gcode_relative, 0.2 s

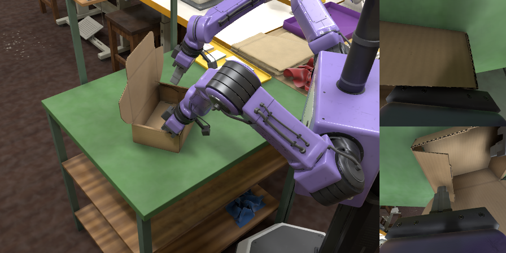R 550 -181 130, 38 3 -93, 8 99 6, 0. L 549 -3 27, 59 4 -81, 6 99 9, 0. Base. Camera 225 894 884, 18 -74 -65, -96 -26 3

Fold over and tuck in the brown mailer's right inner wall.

T1 G91 G1 X3.7 Y11.6 Z-27.0 A-1.9 B0.2 C0.0 S0.2
T2 G91 G1 X0.0 Y0.0 Z0.0 A0.0 B0.0 C0.0 S0.4
